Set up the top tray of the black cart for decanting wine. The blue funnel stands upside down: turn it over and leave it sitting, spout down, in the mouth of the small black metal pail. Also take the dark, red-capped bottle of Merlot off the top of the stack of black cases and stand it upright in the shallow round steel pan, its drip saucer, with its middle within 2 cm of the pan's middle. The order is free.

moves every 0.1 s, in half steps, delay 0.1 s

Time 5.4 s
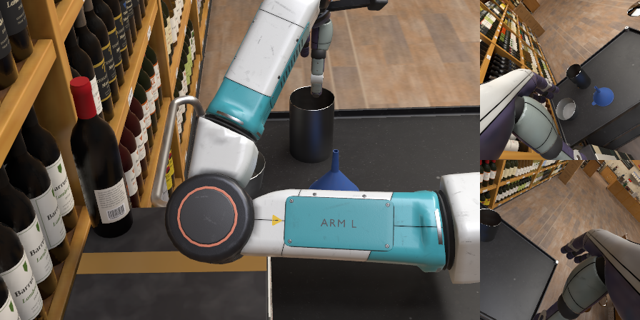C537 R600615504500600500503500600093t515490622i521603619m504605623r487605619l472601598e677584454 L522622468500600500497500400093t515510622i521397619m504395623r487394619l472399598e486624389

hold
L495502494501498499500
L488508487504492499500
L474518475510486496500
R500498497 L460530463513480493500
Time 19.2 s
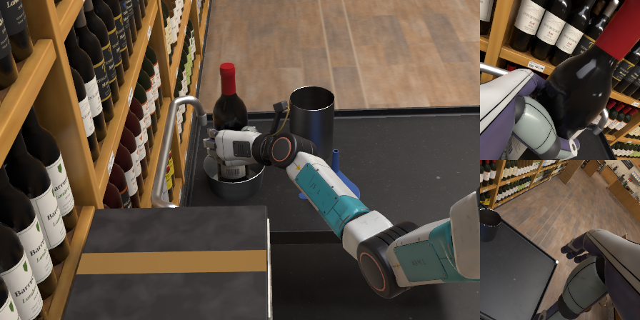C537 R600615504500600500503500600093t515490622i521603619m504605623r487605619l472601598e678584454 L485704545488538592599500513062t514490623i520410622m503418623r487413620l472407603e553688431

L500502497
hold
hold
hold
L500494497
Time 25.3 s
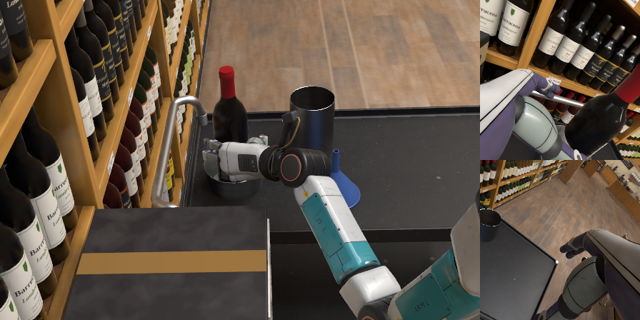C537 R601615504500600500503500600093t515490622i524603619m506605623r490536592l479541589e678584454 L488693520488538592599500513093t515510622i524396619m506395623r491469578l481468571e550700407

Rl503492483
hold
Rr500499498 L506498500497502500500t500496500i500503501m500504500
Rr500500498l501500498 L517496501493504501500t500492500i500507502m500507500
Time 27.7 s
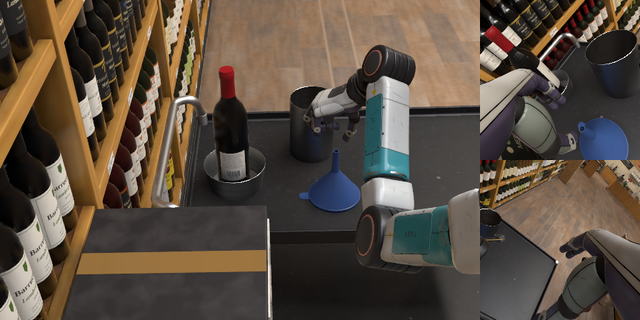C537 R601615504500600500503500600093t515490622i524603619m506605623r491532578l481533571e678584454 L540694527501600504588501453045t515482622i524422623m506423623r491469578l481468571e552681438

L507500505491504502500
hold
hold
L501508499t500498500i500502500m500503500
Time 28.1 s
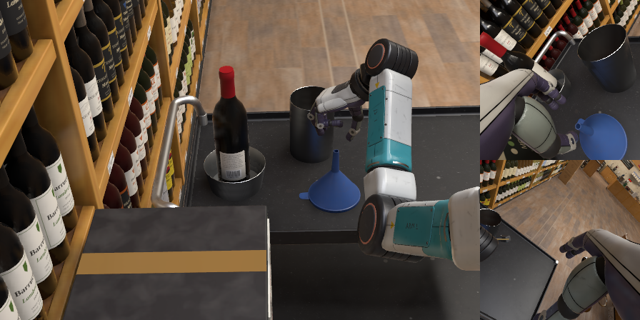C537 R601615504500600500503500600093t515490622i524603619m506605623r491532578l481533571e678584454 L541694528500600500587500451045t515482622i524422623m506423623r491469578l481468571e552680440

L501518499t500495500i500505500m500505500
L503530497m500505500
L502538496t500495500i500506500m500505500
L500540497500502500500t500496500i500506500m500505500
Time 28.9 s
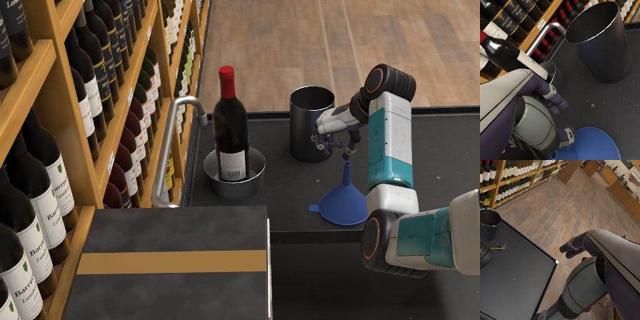C537 R601615504500600500503500600093t515490622i524603619m506605623r491532578l481533571e678584454 L541708527500600500587500450025t515473622i524434623m506434623r491469578l481468571e553684436

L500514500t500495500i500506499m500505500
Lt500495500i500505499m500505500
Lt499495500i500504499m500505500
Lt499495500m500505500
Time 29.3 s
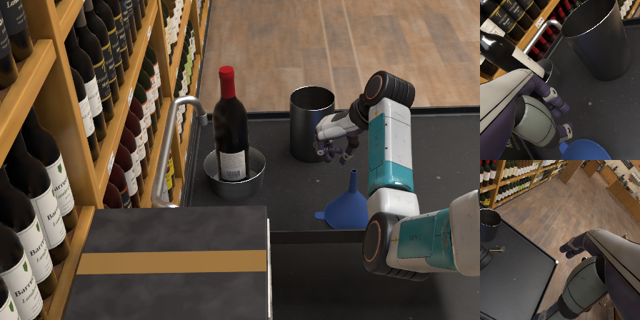C537 R601615504500600500503500600093t515490622i524603619m506605623r491532578l481533571e678584454 L541711527500600500587500450013t516468622i524441622m506440623r491469578l481468571e554685435

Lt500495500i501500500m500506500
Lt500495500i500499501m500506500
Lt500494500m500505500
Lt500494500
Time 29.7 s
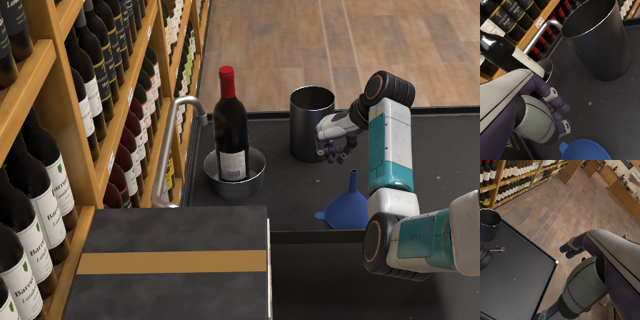C537 R601615504500600500503500600093t515490622i524603619m506605623r491532578l481533571e678584454 L541711527500600500587500450003t515462622i524441622m506447623r491469578l481468571e554685435

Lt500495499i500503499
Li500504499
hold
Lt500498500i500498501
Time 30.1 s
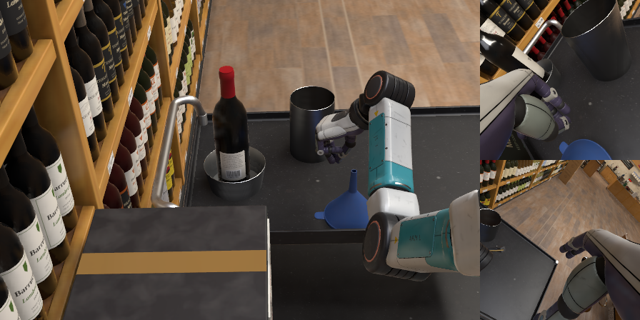C537 R601615504500600500503500600093t515490622i524603619m506605623r491532578l481533571e678584454 L541711527500600500587500450000t515458622i524444621m506448624r491469578l481468571e554685435

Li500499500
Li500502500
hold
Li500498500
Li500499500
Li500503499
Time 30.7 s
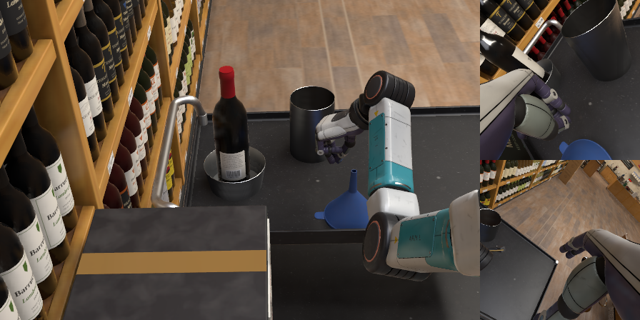C537 R601615504500600500503500600093t515490622i524603619m506605623r491532578l481533571e678584454 L541711527500600500587500450000t515457623i524445621m506448624r491469578l481468571e554685435

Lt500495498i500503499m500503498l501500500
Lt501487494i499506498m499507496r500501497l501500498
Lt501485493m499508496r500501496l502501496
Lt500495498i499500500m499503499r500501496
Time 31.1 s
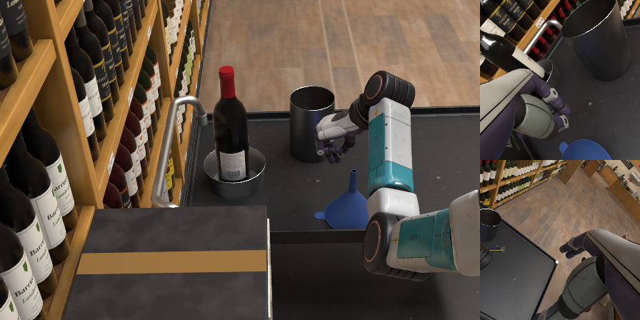C537 R601615504500600500503500600093t515490622i524603619m506605623r491532578l481533571e678584454 L541711527500600500587500450000t516455622i524447621m506449623r491469577l482468569e554685435

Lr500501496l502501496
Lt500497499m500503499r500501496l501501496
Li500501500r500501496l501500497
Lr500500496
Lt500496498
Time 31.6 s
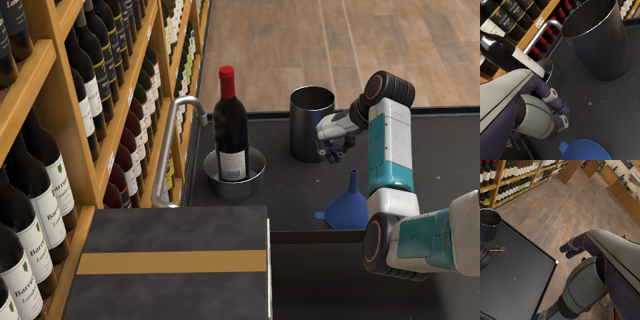C537 R601615504500600500503500600093t515490622i524603619m506605623r491532578l481533571e678584454 L541711527500600500587500450000t515456622i523446621m506448623r492471572l483469563e554685435

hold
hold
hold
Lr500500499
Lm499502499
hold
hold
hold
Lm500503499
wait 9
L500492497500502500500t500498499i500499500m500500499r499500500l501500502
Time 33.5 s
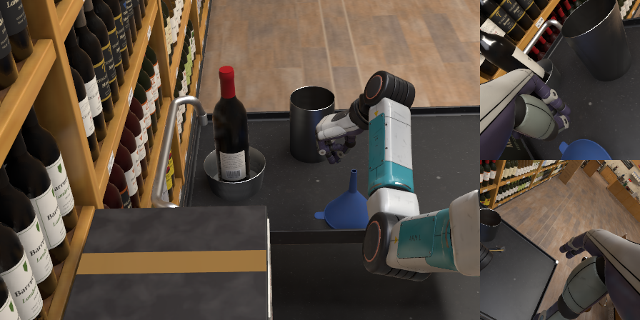C537 R601615504500600500503500600093t515490622i524603619m506605623r491532578l481533571e678584454 L541711527500600500587500450000t515456622i523446621m506449623r492470571l483469563e554685435

L500480497500504500500t500510501i501490502m501489501r500500503l500500504
L500466500500510500500t500522500i501484502m501475501r500500505l500500505e483492502
L500452500501514499500t499525501i500478502m501476500r500498506l500500505
L499446496500518500500t500519500i500484501r500499503
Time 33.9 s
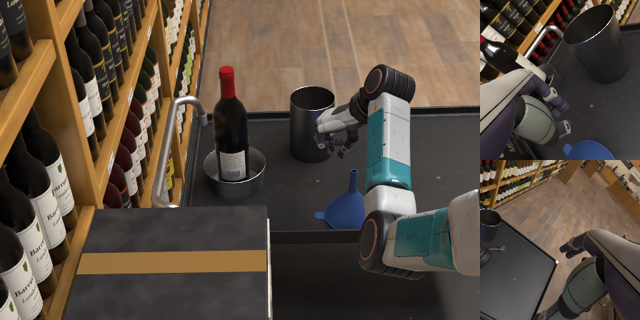C537 R601615504500600500503500600093t515490622i524603619m506605623r491532578l481533571e678584454 L541705527500600500584500445020t515469622i524434623m507433625r492470575l482469566e552684435

L503446492500520500500i499491499r500499502l500499502
L508456479500524500500l500499502
L514472465500530500500i500500499
L516486455499532499500l500499502
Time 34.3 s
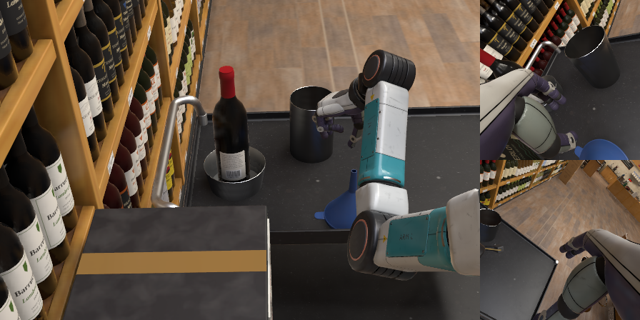C537 R601615504500600500503500600093t515490622i524603619m506605623r491532578l481533571e678584454 L542695524500600501573501432045t515482622i523422623m507423623r492469578l482469569e548684434

L518494451499532499500
L519500453500530500500
L516500455500528500500
L513500467499520499500
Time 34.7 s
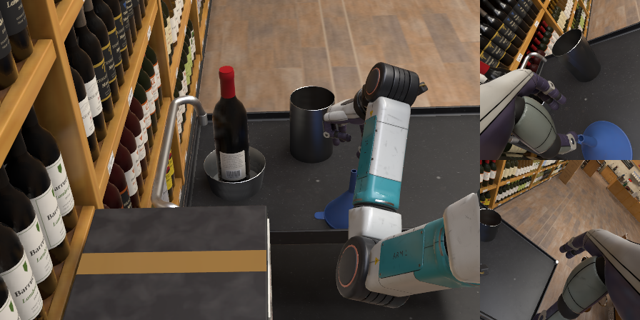C537 R601615504500600500503500600093t515490622i524603619m506605623r491532578l481533571e678584454 L546694514500600501555501417045t515483622i524423623m507423623r492469578l482468570e543688425

L508500479499512499500
L503500489500506500500
hold
hold
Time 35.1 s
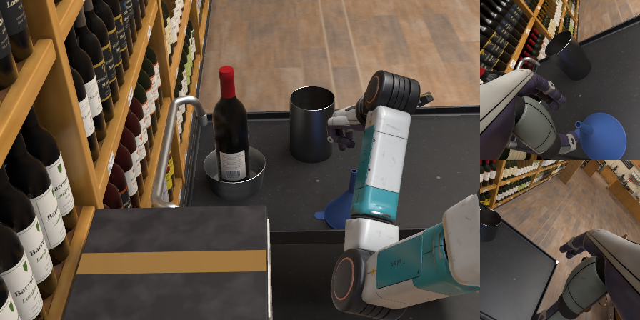C537 R601615504500600500503500600093t515490622i524603619m506605623r491532578l481533571e678584454 L548694510500600500548500412045t515483622i524423623m507423623r492469578l482468570e540691421

L500498500
L500500500t500498500i500502500m499503500
L501506501t500495500i500505500m499506500
L500516500t500495500m500506500
L500528500500502500500t500495500i500505500m500506500
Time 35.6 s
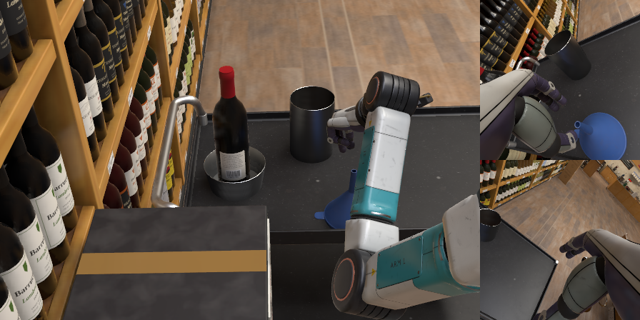C537 R601615504500600500503500600093t515490622i524603619m506605623r491532578l481533571e678584454 L548695510500600500548500412039t515480622i524426623m506427623r492469578l482468570e541691421

L501538501t500495500i500505500m500506500
L503542500t500495500m500506500
L501540499t499495500i500505500m500506500
L499534499500500500500t499495500i500505500m500506500
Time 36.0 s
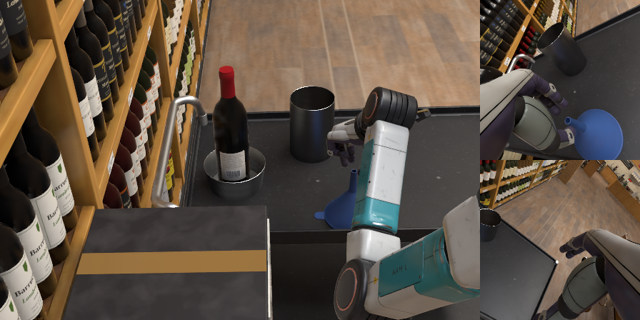C537 R601615504500600500503500600093t515490622i524603619m506605623r491532578l481533571e678584454 L548704510500600500547500412027t516475622i524431623m506434623r492469578l482468570e541693417

L499530499t500495500i500505500m500506500
L500522500t500494500i500505500m500506500
L501514499t500494500i500505500m500506500
L501508499t500494499i500505499m500506499
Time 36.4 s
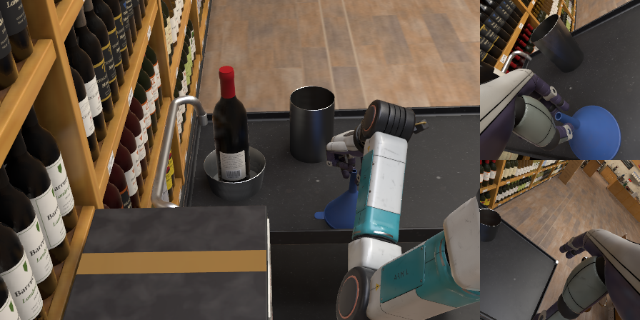C537 R601615504500600500503500600093t515490622i524603619m506605623r491532578l481533571e678584454 L548710510500600500547500412013t515468623i524438623m506442623r492469578l482468570e542694414

Lt500500499i500505499m500501499
hold
Lt500495498i499499500m500504498
Lt502483495i499503500m499509497r500501497l501500498
Lt502478492i498506498m499511496r500501496l501501496
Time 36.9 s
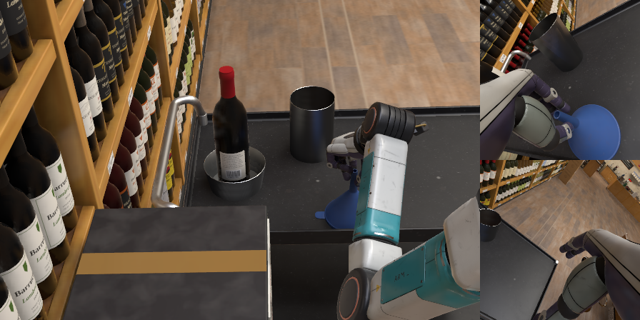C537 R601615504500600500503500600093t515490622i524603619m506605623r491532578l481533571e678584454 L548710510500600500547500412011t515468622i524441622m506443623r492469578l482468570e542695414

Lt502483494i499506498m499509496l502501496
Lt501483493i498509497m500510495r500501496l502501496
Li498510497r500501496l502500496
Lt500483493r500501496l501501496
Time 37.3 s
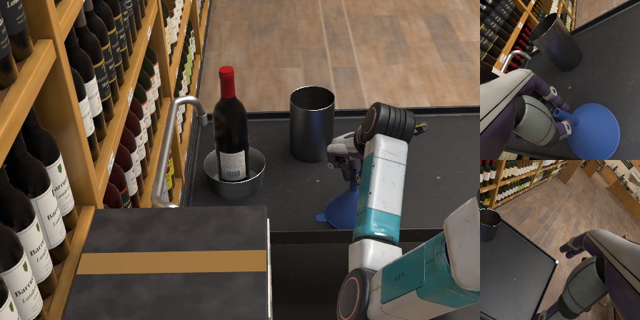C537 R601615504500600500503500600093t515490622i524603619m506605623r491532578l481533571e678584454 L548710510500600500547500412007t516464621i524440622m506445622r492470574l484469565e542695414

Lr500501496l501501496
Lt500482492i498510497r500501496l500501496
Lt500481492i498511497r500501496
Lr500501496
Lr500501496l500499499
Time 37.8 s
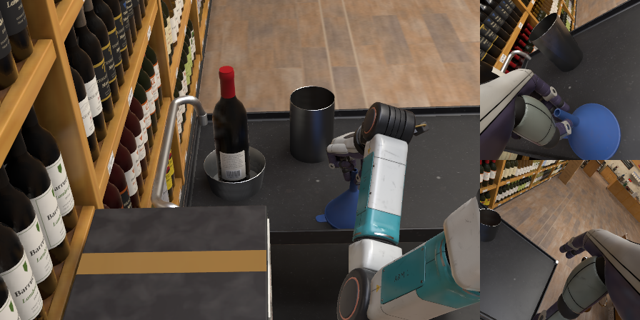C537 R601615504500600500503500600093t515490622i524603619m506605623r491532578l481533571e678584454 L548710510500600500547500412007t516464621i523440622m506445622r492471569l484470559e542695414

hold
hold
R497508503500502506500t500504500i500497501m500497500 L499486499t499481492r500500497l500499499
R495520507500504511500t500507500i500494502m500493500 L499470499
R494538514496504520500t500510500i500491503m500490500 L500446500e491486522
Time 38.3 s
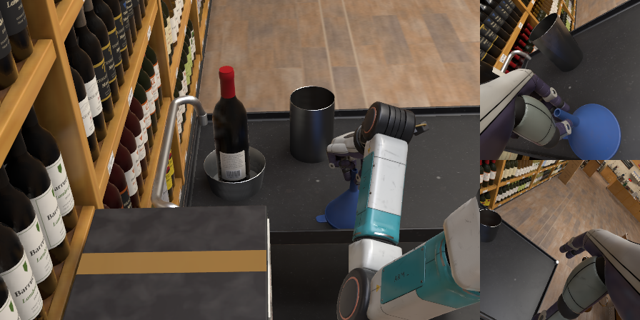C537 R600615504498600500504500600093t515491622i524603619m506605623r491532578l481533571e678585454 L548709510500600500547500412007t516464622i523440622m506445622r492472566l483469558e542694414

R491552519495506527500t500511500i500492502m500489500 L499430501502498496500e490480531
R492560524494508532500t500511500i500491502m500489500 L497426506505496485500
R489562524496510534500t500511500i500491501m500489500 L494432508508494473500r499499498
R488562522496510534500t500510500i500490501m500488500 L495446510508494468500
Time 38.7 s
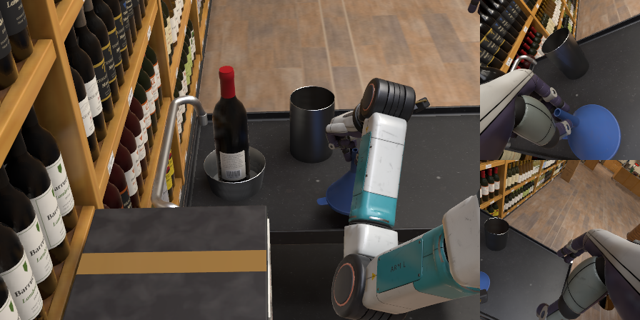C537 R598626508480598497508505600074t515503622i524593622m506592623r491532578l481533571e683594457 L548696511505600502549499413007t516464622i523440622m506445622r492472564l483469556e541691420

R488560522494508535500t500508500i500489500m500488500 L494458511510494466500
R491558522494508535500t500506500i500489500m500490500 L494464511511494465500
R491556519496510534500t500505500i500495500m500495500 L495464510511494465500
R491552517496510534500t500505500i500495500m500497500 L495468510510494466500
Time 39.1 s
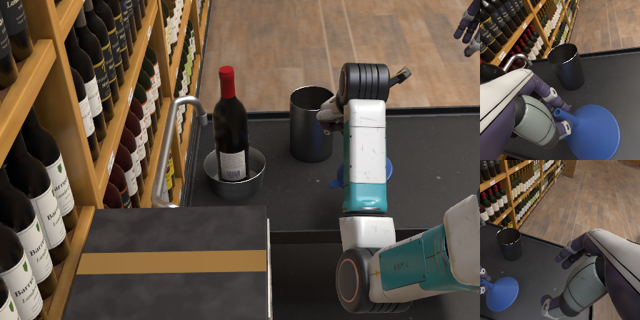C537 R594639513455589495513512598050t515514622i524580623m506578623r491532578l481533571e689608460 L547686514530595510552493415007t516464622i523440622m506445622r492472564l483469556e543690423

R491548517494508535500t500499500m500497500 L494470511510494466500
R492544518494510535500t501514497i499488499m500489497r500499497l501499498 L494472511510494466500
R492542515496510534500t500498500i500499500m501500500r500499500l501500500 L497472511511494468500
R494538511496510534500t500501500m500503500 L495474510511492468500
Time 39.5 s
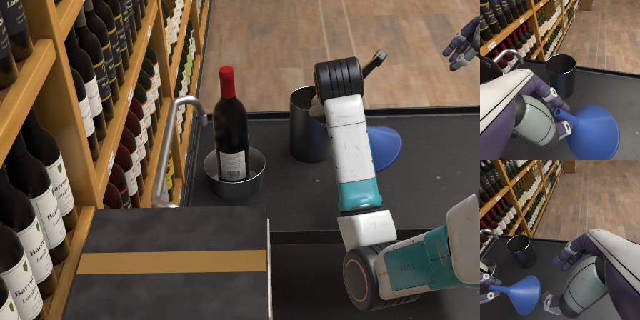C537 R591650517433574496516520597039t515518622i524573623m506573623r491532578l482532570e693621460 L547679516553583519553486416007t516464622i523440622m506445622r492472564l483469556e546690425

R495534510496508534500t499497501r500500501 L495478510511492465500
R495530510496508534500 L495480510511494465500
R495526510494510535500 L497480511510494466500
R495522507494510535500 L497482511511494468500t499482492m499509496e507502499
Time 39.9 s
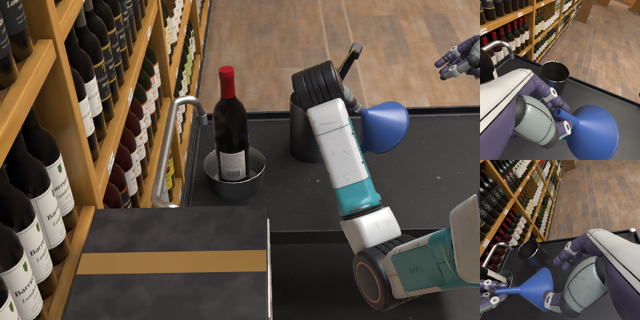C537 R589657520416555498516527595040t515520622i524574623m506575623r491531579l482532570e697634458 L547673519571565529552479417007t516464622i523440622m506445622r492472564l483469556e551690427

R497520506496510534500 L497484511511492468500e498506491
R496518504496510534500 L495484510510492466500e502506493
R494516505494510535500 L498486510511494465500e505506493
R497516506496508534500 L498486510511494468500e500506489
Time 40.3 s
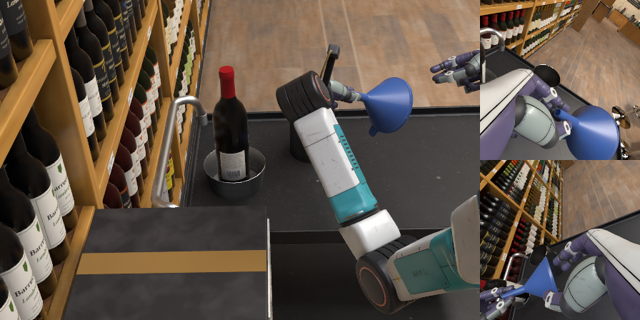C537 R588661522405531503515535592040t515520622i524575623m506575623r491531579l482532570e699647454 L546669522583543537551473418007t515464621i523440622m506445623r492472564l483469556e552691426

R496516504496508531500 L498488510510494469500e496506487
R497510503496506522500 L498490507508496476500e495506488
R499506501498504515500 L498494504505496485500e495504491
hold
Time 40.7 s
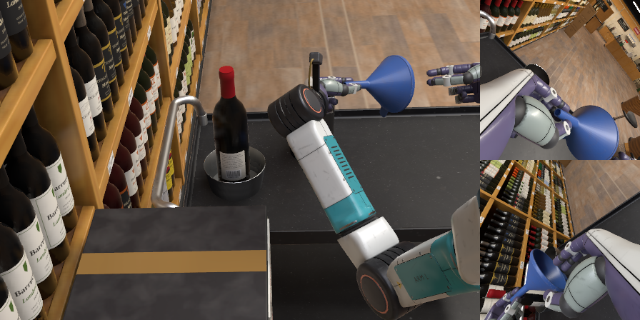C537 R587663523401510508511541590040t515520622i524575623m506575623r491531579l482532570e697658450 L546665525588521542547468418007t515464621i523440622m506445623r492472564l483469556e551693424

hold
hold
R499500499
hold
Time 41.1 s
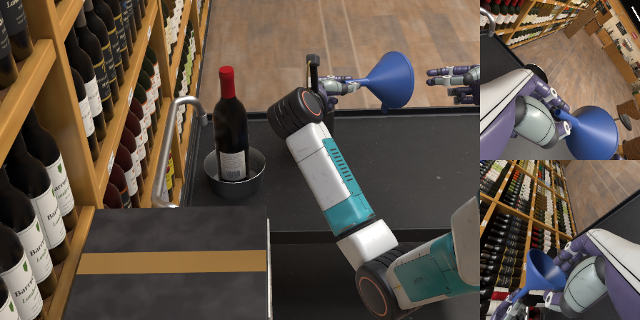C537 R587663524401507509511542590040t515520622i524575623m506575623r491531579l482532570e697660449 L546665525588518543547467418007t515464621i523440622m506445623r492472564l483469556e551693423

hold
R494502500499502501500t500505500i500497500m500497500
R484506501498504504500t500506500i500495500m500496500
R470508503497504506500t500506500m500496500
R460508504497504506500t500505500i500495500m500496500
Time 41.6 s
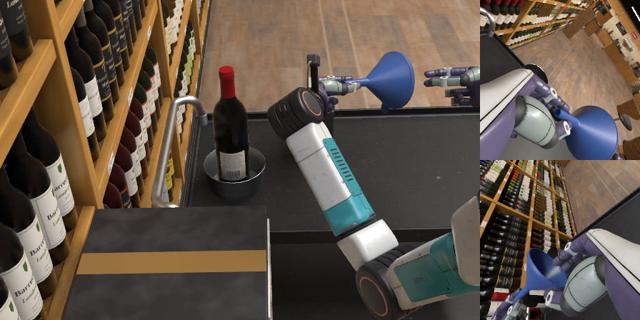C537 R585664524401506510511543590034t515523622i524572623m506573623r491531579l482532570e695662449 L546665525588518543547467418007t515464621i523440622m506445623r492472564l483469556e551693423

R460506504t500504500i500495500m500496500
R463502504t500504500i500495500m500496500
R473500503t500504500i500495500m500496500
R484500501t500504500i500495500m500496501
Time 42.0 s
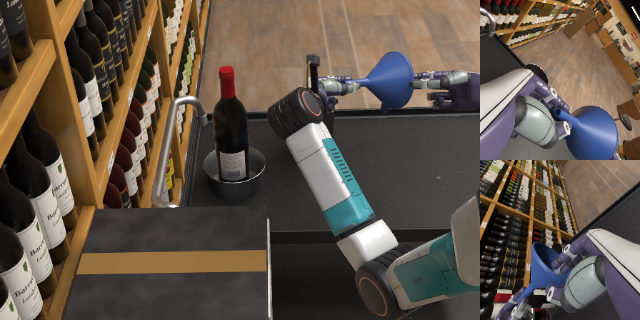C537 R576665525401503512512544589022t515529622i524565623m506568623r491531579l482532570e685665450 L546665525588518543547467418007t515464621i523440622m506445623r492472564l483469556e551693423

R494498500t500505500i500495499m500496500
Rt500505500i500495499m500495500
Rt500505500m500494500 Lt499483493i498512497
R499500499t500504500i500499500
